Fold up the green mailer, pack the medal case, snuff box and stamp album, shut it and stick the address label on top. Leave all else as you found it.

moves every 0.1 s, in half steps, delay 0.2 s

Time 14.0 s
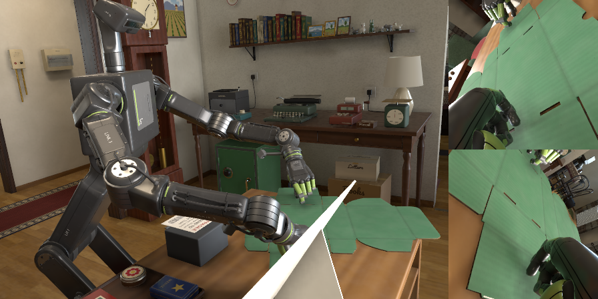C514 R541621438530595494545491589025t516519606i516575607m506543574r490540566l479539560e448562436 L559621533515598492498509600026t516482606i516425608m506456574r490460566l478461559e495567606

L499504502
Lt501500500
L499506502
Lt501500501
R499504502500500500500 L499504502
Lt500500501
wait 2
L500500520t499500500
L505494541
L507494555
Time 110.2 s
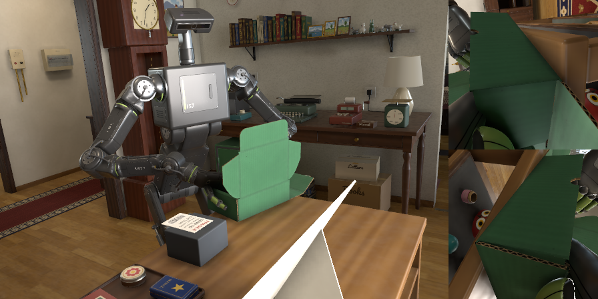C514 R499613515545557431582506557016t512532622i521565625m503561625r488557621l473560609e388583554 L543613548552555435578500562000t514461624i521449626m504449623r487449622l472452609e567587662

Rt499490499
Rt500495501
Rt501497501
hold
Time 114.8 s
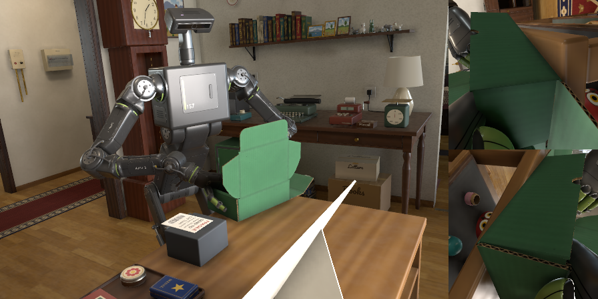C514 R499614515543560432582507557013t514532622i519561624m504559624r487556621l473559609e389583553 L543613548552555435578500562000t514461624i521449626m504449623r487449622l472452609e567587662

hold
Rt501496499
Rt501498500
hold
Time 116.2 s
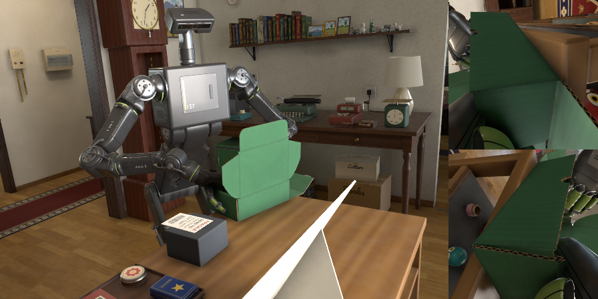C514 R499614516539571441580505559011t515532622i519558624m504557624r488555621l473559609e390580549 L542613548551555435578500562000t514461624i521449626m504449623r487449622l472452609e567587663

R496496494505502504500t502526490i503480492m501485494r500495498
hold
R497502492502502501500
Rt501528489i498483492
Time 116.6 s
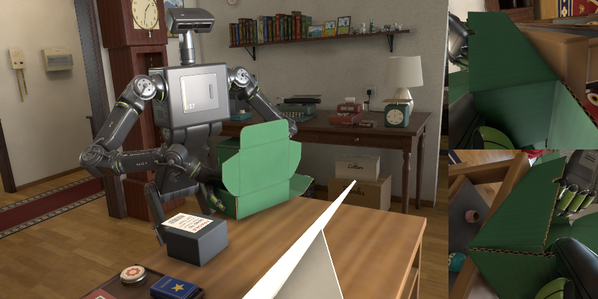C514 R499613516537575445580504560009t515530623i520554625m502554625r488553620l473551609e391579547 L542613548551555434579501562000t514461624i521449626m504449623r487449621l472452609e567587663

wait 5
Rt500528488m502486492r501497499
hold
hold
R496506494496502498500
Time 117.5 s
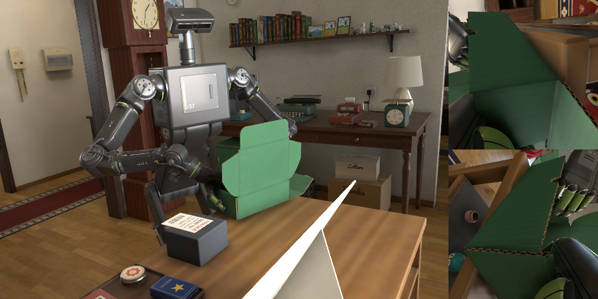C514 R499613516537575445580504560008t515530623i522554625m502553625r488552620l473551609e391579547 L542613548551555434579501562000t514461624i521449626m504449623r487449621l472452609e567587663

R496512494490502494500
R493518495484500491500
R495520496480500490500t500528489i497482492m504485492
R496522494480502490500
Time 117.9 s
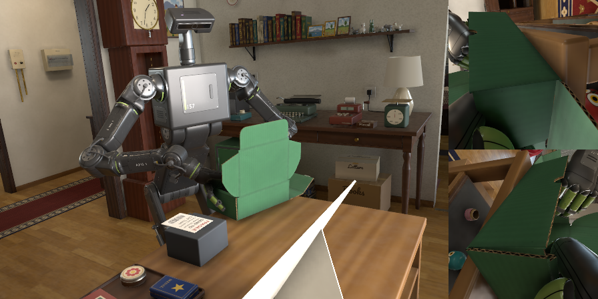C514 R499614516539572443580504559008t515530623i522554625m501553625r488552620l473551609e390579548 L542613548551555434579501562000t514461624i521449626m504449623r487449622l472452609e567587663

R496526494482502490500
R497532492485502494500t503529488i495485493m502490495r500499500
R497538492
R498540490
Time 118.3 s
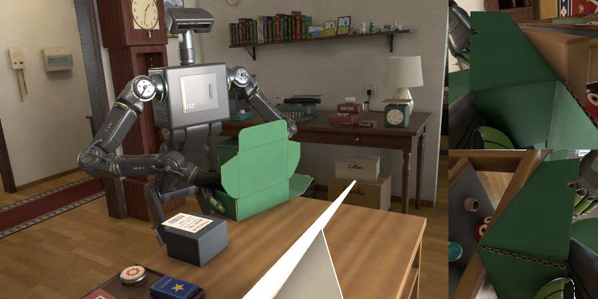C514 R499614516544561435581504559007t516530623i525552625m503552625r488551620l473551609e387581552 L542613548551555435578500562000t514461624i521449626m504449623r487449622l472452609e567587662

R498540490
hold
R498540490
hold
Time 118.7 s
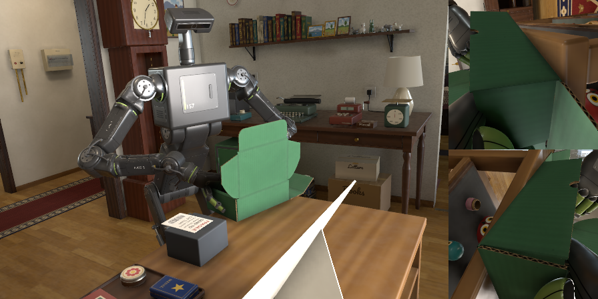C514 R499614516543562435581506559007t516531623i517553624m503552626r488552621l473551609e388581552 L542613548552555435578500562000t514461624i521449626m504449623r487449622l472452609e567587662

hold
Rt496492500i503484492r500498499
Rt495488500
Rt495486500
Rt498490500
Rt501497500
R494540489489504495500t504507500
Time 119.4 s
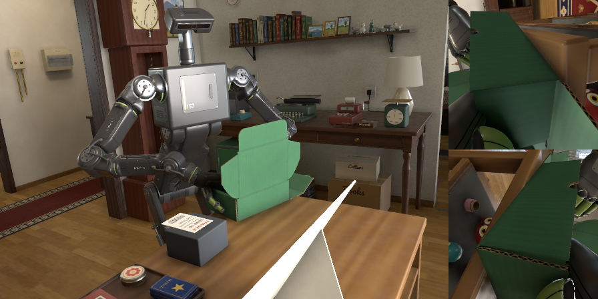C514 R499614516545562435580505560016t512520623i518551623m504550625r488550620l473551609e388580551 L542613548552555435578500562000t514461624i521449626m504449623r487449622l472452609e567587662

hold
hold
hold
R494542489
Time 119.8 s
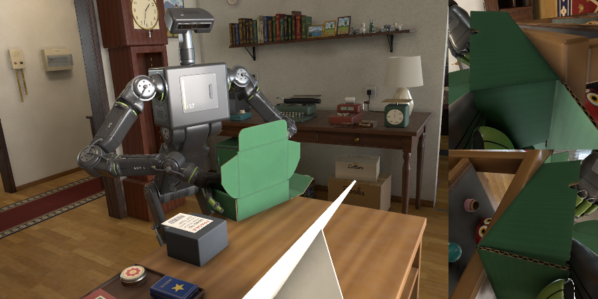C514 R499614516545562436580505560015t515520623i518551623m504550625r488550620l473551609e388580551 L542613548552555435578500562000t514461624i521449626m504449623r487449622l472452609e567587662

R494544489
R494546489
R494548489
Rt501504500
Rt502507500
Rt503510500
Rt503512499
Rt503512498
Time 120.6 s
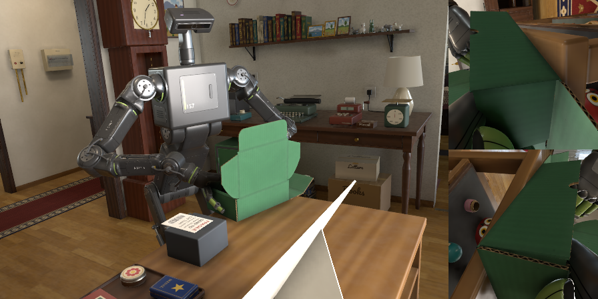C514 R499614516545562436580505560011t516524623i518550623m504550625r488550620l473551609e388580551 L542613548552555435578500562000t514461624i521449626m504449623r487449622l472452609e567587662

Rt503511497
R493546491
R493542491491504496500
R492536492494504500500
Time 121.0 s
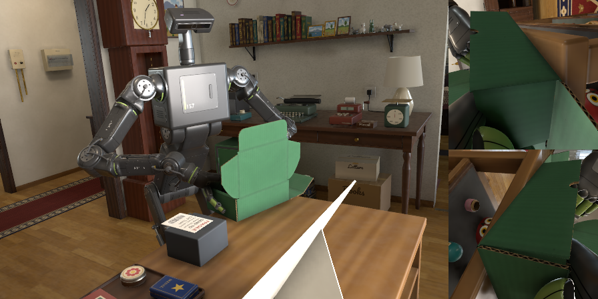C514 R499614516545562436580505560008t517527623i518550623m504550625r488550620l473551609e388580551 L542613548552555435578500562000t514461624i521449626m504449623r487449622l472452609e567587662

R492534494497504501500
R492532494499504502500
R491530496501504503500
R491532496504504506500
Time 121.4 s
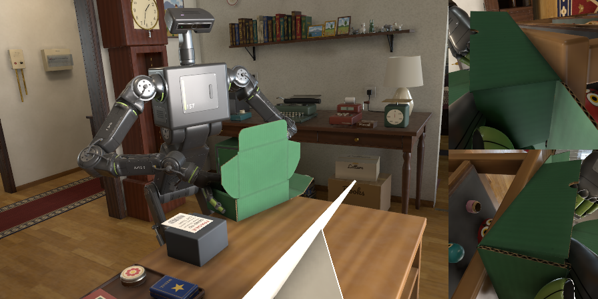C514 R499615516544564437580506560008t516528623i518551623m504550625r488550620l473551609e388580550 L542613548552555435578500562000t514461624i521449626m504449623r487449622l472452609e567587662

hold
hold
Rt500507500i502502501m500499500r500498502
R491524496t501521496i502497499m501496498
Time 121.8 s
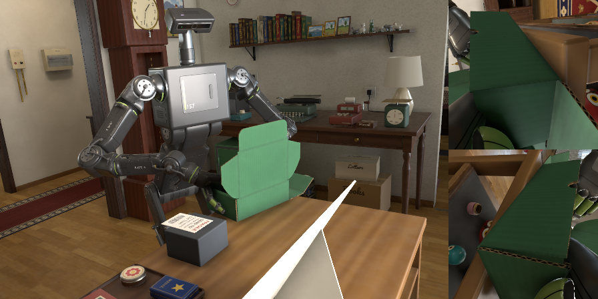C514 R499615516543565438580506560008t516528623i518550623m504550625r488550620l473551609e389580550 L542613548552555435578500562000t514461624i521449626m504449623r487449622l472452609e567587662

R492520494t503533488i501489495m501492496r500498499
R493518495t505536485i500485493m501489494r501494497
R495516496
Rm502488494r501495497
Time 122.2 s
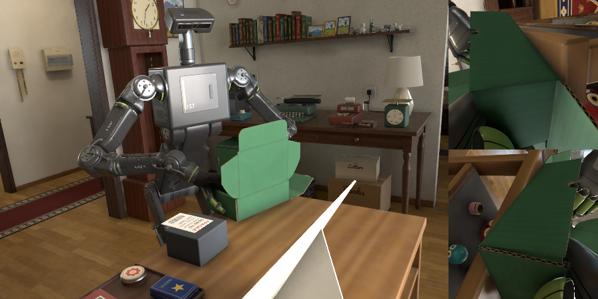C514 R498615516541566437580507559006t514531624i520553624m504552626r487551622l473551609e389580550 L542613548552555435578500562000t514461624i521449626m504449623r487449622l472452609e567587663

R496514498r501494497
Lt505465481r502506498l501501499
R496514498
hold
